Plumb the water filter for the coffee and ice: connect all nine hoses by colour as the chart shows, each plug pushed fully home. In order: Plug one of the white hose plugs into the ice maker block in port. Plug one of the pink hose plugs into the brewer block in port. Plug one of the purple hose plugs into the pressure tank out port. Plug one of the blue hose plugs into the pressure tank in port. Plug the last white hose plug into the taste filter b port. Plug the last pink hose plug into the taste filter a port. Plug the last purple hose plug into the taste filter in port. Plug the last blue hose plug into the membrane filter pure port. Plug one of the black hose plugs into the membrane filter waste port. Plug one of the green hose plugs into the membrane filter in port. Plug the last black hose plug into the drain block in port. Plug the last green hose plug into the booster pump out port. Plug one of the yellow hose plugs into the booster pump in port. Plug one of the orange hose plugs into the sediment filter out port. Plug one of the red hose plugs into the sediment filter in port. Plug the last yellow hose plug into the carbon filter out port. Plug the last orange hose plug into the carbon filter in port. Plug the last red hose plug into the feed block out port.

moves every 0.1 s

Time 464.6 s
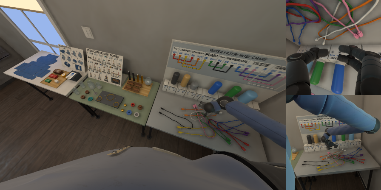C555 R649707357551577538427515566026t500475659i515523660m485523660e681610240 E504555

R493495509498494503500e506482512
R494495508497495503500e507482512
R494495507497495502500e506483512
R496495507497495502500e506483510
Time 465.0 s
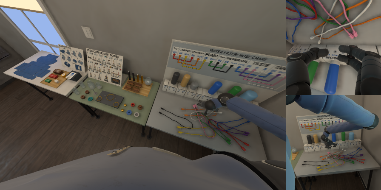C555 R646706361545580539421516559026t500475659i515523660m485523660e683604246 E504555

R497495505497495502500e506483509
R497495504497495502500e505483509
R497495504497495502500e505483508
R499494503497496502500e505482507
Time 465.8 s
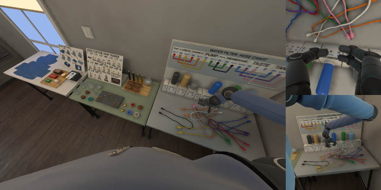C555 R647703364536586536413517546026t500475659i515523660m485523660e687590253 E504555

R503493499497497502500e504484502
R504494497497497501500e503484503
R505494497496497501500e504483503
R505494496496498502500e504484502
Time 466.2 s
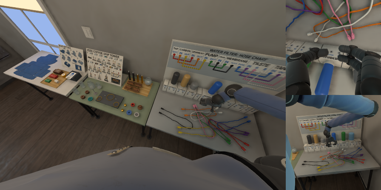C555 R649701363533588534411517541026t500475659i515523660m485523660e688583255 E504555

R505493495496498502500e504485500
R506493495496498502500e503485500
R507493494496498502500e503485499
R507494493496498502500e502487499
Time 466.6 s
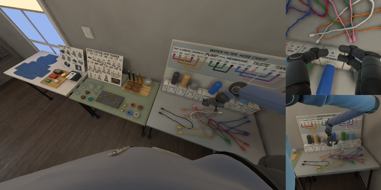C555 R652699361529591529409517537026t500475659i515523660m485523660e690576255 E504555

R506494493496499502500e504486498
R507493492496499502500e503486498
R507494491496499502500e503488496
R507494491497499502500e502489495
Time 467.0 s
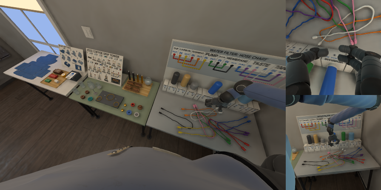C555 R655697358526593525408516535026t500475659i515523660m485523660e691570254 E504555

R507494491497499502500e501488497
R506494490496500502500e502488498
R506494490496500502500e502490497
R506494490497500502500e502490495
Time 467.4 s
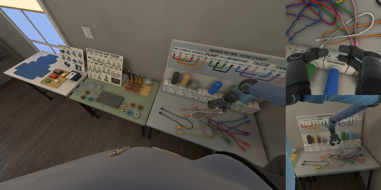C555 R659696354523595520407515533026t500475659i515523660m485523660e692565253 E504555

R506494490497500502500e502492494
R505494490497500503500e501492495
R505495490497500503500e502491494
R505495489497500502500e501493495
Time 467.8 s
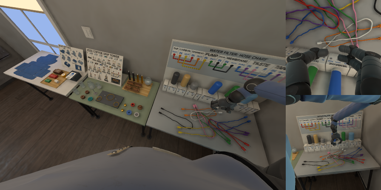C555 R662694349519597516406513532026t500475659i515523660m485523660e693561250 E504555

R504496489497500502500e501493496
R504496489497501503500e501492496
R504495489497501503500
R504496489497500502500
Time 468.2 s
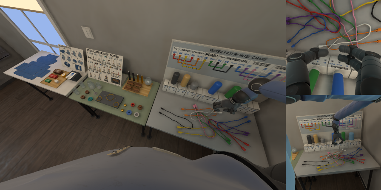C555 R664693345515598512406511532026t500475659i515523660m485523660e694558247 E504555

R503496489498500502500
R502496490498501503500e501495495
R502497490498501503500e501493496
R501496491498501503500
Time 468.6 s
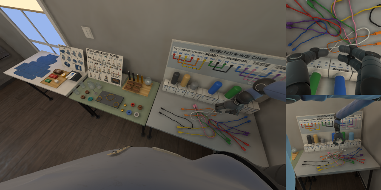C555 R666692340511599508406508533026t500475659i515523660m485523660e694556244 E504555

R501497490498500502500
R501497491498500502500
R500496492498501503500
R500497492498501503500
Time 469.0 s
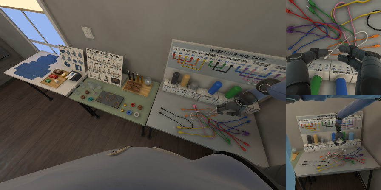C555 R666691337507600505406505533026t500475659i515523660m485523660e694555241 E504555

R500497492e501497498
R499497492499500502500e501495498
R499497493499501502500
R500498493498501502500
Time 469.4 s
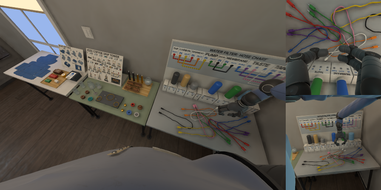C555 R667690333504600503406503534026t500475659i515523660m485523660e694553239 E504555

R499498493498500502500
R499498494499500502500
R499498495
R499498496499501501500
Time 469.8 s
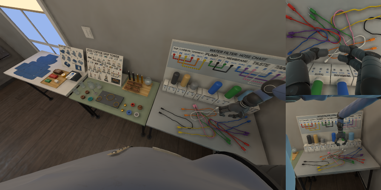C555 R667690331502600502406501534026t500475659i515523660m485523660e694553238 E504555

R498498496
R498498496500500501500
R499498497500500501500
R499498497
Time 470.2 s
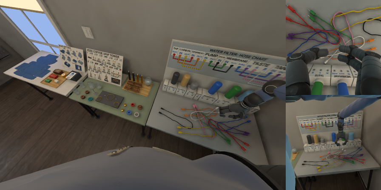C555 R667690330500600501406500535026t500475659i515523660m485523660e695553237 E504555

R499498497500500501500
hold
hold
hold
R498500499
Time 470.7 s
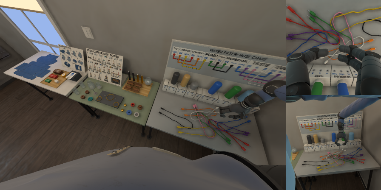C555 R667690330499600501406499535026t500475659i515523660m485523660e695553236 E504555

R498505499e500505504
R499513499e500511504
R499519499e500516504
R499518499500500500500e500517503
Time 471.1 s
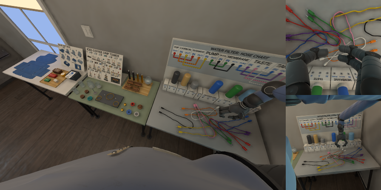C555 R667692330499600501406499535026t500475659i515523660m485523660e695554238 E504555

R499514499e500517501
R499514499e500518501
R499515499e500519501
R499514499e500519500
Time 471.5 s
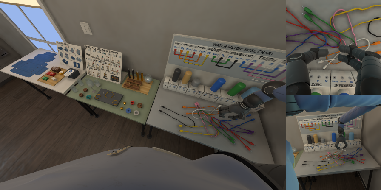C555 R667692330499600500406499535026t500475659i515523660m485523660e695554237 E504555

R499508499e500516499
hold
hold
hold
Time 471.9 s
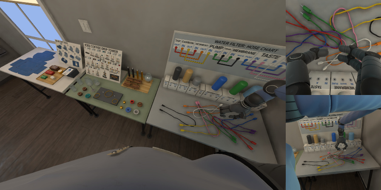C555 R667690330499600501406499535026t500475659i515523660m485523660e694553237 E504555

hold
hold
E490499
E465497
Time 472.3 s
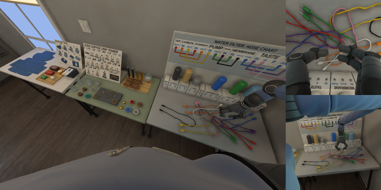C555 R666690331499600500406499534026t500475659i515523660m485523660e695553238 E503555

E432494
E403492
E389491
E392491
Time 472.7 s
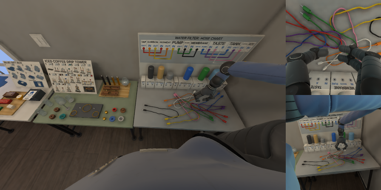C554 R630690375499600500400499505026t500475659i515523660m485523660e684553294 E487553

E414493
E448496
hold
hold
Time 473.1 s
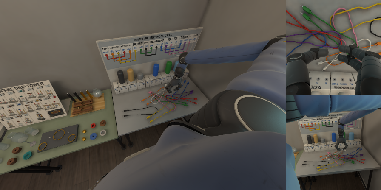C552 R570691411499600500405499470026t500475659i515523660m485523660e649554355 E466552

hold
hold
hold
hold
R492508498500499500500
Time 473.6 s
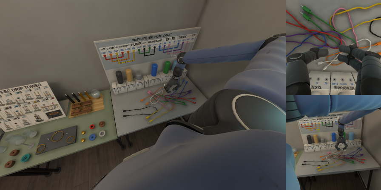C552 R568692412499600500405499469026t500475659i515523660m485523660e648554356 E466552

R485518497500498500500
R480523497500497499500
R479526497500496500500
R482530497501496500500
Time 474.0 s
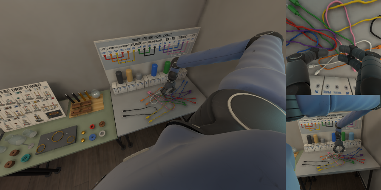C552 R561702411500600499406500465026t500475659i515523660m485523660e640555365 E466552

R487531496501497500500
R493526497501498500500
R497518498501498501500
R500509499
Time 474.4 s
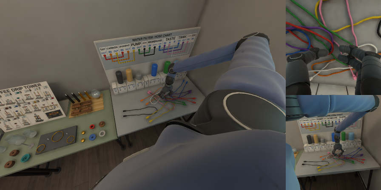C552 R557715410500600500408500461026t500475659i515523660m485523660e633559371 E466552

R500502499e499506500
hold
hold
hold
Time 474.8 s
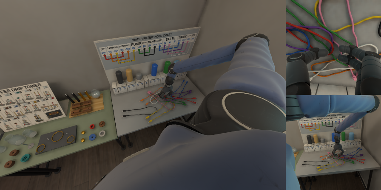C552 R557715411500600500408500461026t500475659i515523660m485523660e633559371 E466552

R500500499
R500503499
R500504499
R500504499
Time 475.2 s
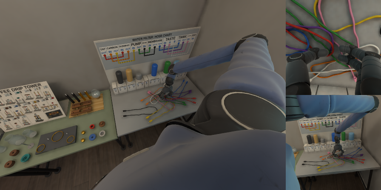C552 R557716411500600500408500461026t500475659i515523660m485523660e633560371 E466552

R500504500
R500503500
R500503499
R500504499
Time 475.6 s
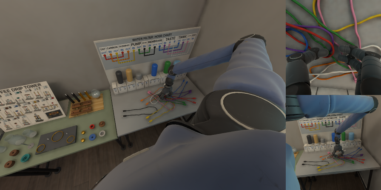C552 R557719411500600500408500461026t500475659i515523660m485523660e632561372 E466552

R500504500
R500504500
R500503499
hold
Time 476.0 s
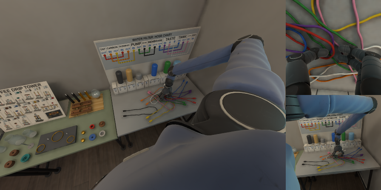C552 R558721411500600500408500461026t500475659i515523660m485523660e631562373 E466552

hold
Rt500502500i500499501m500499501
Rt500505500i500496501m500496501
Rt500505500i500495500m500495500
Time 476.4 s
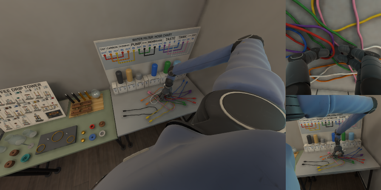C552 R557721411500600500408500461023t500477659i515523660m485523660e631562373 E466552

Rt500504500i500495500m500495500
Rt500503500i500494500m500494500
Rt500503500i500495500m500495500
Rt500503500i500495500m500495500
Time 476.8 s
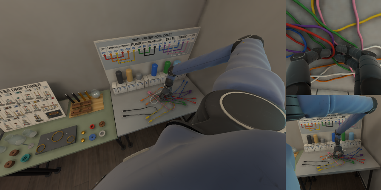C552 R558721411500600500408500461012t500482659i515516660m485516660e631562373 E466552

Rt500504500i500495500m500495500
Rt500504500i500495500m500495500
Rt500504500i500495500m500495500
Rt500504500i500494500m500495500
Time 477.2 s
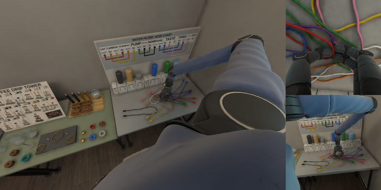C552 R557721411500600500408500461002t500486659i515511661m485510660e631562373 E466552

Rt500505500i500494500m500495500
Rt500505499i500494499m500494499
Rt500502498i500497498m500498498
Rt500508494i500492495m500493495
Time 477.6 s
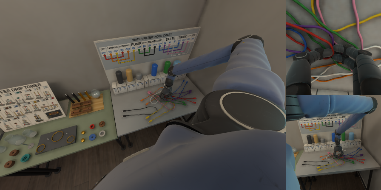C552 R557721411500600500408500461000t500487661i515509662m485508662e631562373 E466552

Rt500514491i500488493m500489493
Rt500516489i500486491m500486492
Rt500515490i500487492m500487493
hold
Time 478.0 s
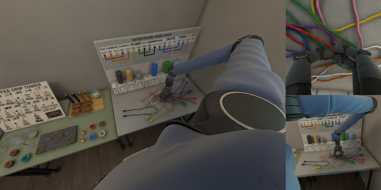C552 R557721411500600500408500461000t500489658i515506660m485506660e631562373 E466552

Rt500514491i500488493
hold
hold
R496489499
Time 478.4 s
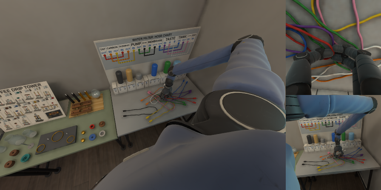C552 R557721411500600500408500461000t500489658i515506660m485506660e631562373 E466552

R491477498
R483467498
R475462497
R469460497e489491509
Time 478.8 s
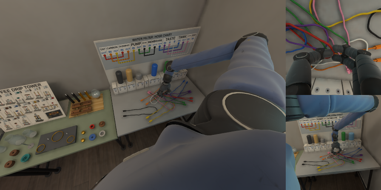C552 R550708411499600501408500461000t500489658i515506660m485506660e632559372 E466552

R468460497
R469460497
R470460495
R470459494501500501500
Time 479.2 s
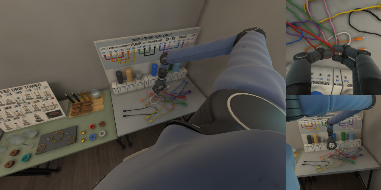C552 R537691410499600501408500461000t500489658i515506660m485506660e629555375 E466552

R470459494503500505500
R472460493504500507500e510490494
R471458493505500509500
R471458493506500510500
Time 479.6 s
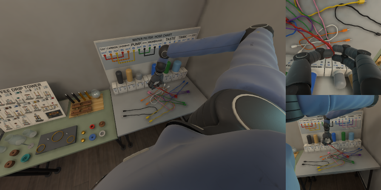C552 R524673408489599507408493461000t500489658i515506660m485506660e631551373 E466552

R471460493506500510500
R468462493506500509500
R466465491505500508500
R463468489504499508500
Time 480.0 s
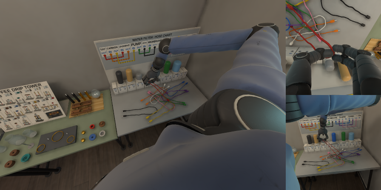C552 R510657405476596516410484460000t500489658i515506660m485506660e634549371 E466552

R462469489505499508500e494493505
R462471489505500507500
R461471488504500507500
R461471488504500507500
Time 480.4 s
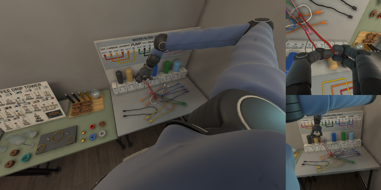C552 R491642400465591523412477458000t500489658i515506660m485506660e628546376 E466552

R462471489504500507500
R469476490
R476481492501500502500e484490510
R485489495e492493505
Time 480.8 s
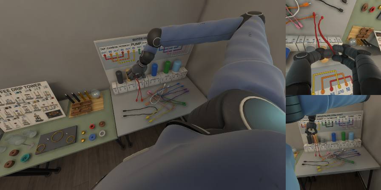C552 R479633397460588526413473458000t500489658i515506660m485506660e619541382 E466552

R495495497
hold
hold
hold
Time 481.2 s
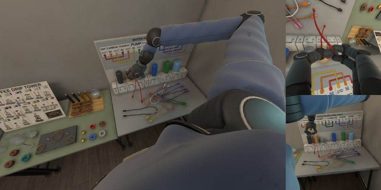C552 R478633397460588526413473458000t500489658i515506660m485506660e619541382 E466552

hold
hold
hold
hold
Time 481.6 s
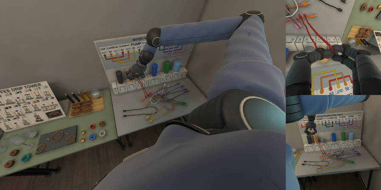C552 R478633397460588526413473458000t500489658i515506660m485506660e619541382 E466552

hold
hold
hold
hold
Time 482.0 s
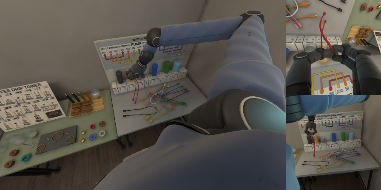C552 R478633397460588526414473458000t500489658i515506660m485506660e619541382 E466552

hold
hold
hold
hold
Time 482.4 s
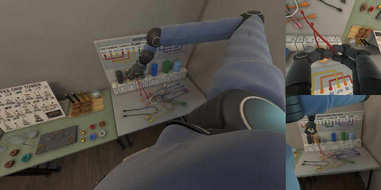C552 R478633397460588526414473458000t500489658i515506660m485506660e619541382 E466552

hold
hold
hold
hold
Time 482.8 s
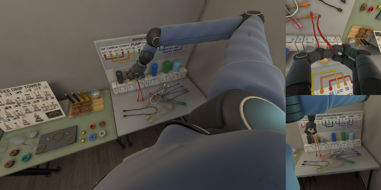C552 R478633397460588526414473458000t500489658i515506660m485506660e619541382 E466552

hold
hold
hold
hold
